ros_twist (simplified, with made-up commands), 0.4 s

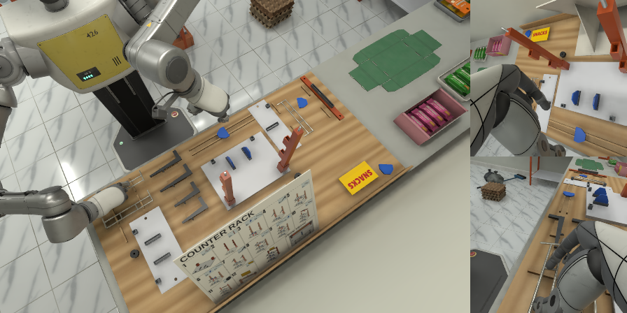R 492 -169 849, -44 2 -90, 6 100 -1, 29, tips 14 20 134, 16 81 136, 7 49 68, -11 46 61. L 565 193 1106, -34 -5 -94, -62 -74 27, 36, tips 13 -14 134, 16 -87 136, 7 -47 80, -11 -43 71. Base. Camera 920 67 1701, -33 19 -92, 54 84 -2

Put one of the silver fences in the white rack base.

right_twist: {linear: {x: 0.004, y: 0.155, z: 0.110}, angular: {x: -0.02, y: -0.58, z: 0.00}}
right_gripper: {position: 0.014}
right_thumb: {thumb_x: 0.000, thumb_y: 0.000, thumb_z: 0.000}
right_index: {index_x: 0.000, index_y: 0.000, index_z: 0.000}
right_middle: {middle_x: 0.000, middle_y: 0.000, middle_z: 0.000}
right_ring: {ring_x: 0.000, ring_y: 0.000, ring_z: 0.000}
left_twist: {linear: {x: 0.000, y: 0.000, z: 0.000}, angular: {x: 0.00, y: 0.00, z: 0.00}}
left_gripper: {position: 0.036}
left_thumb: {thumb_x: 0.000, thumb_y: 0.000, thumb_z: 0.000}
left_index: {index_x: 0.000, index_y: 0.000, index_z: 0.000}
left_middle: {middle_x: 0.000, middle_y: 0.000, middle_z: 0.000}
left_ring: {ring_x: 0.000, ring_y: 0.000, ring_z: 0.000}
cmd_vel: {linear: {x: 0.000, y: 0.000}, angular: {z: 0.000}}
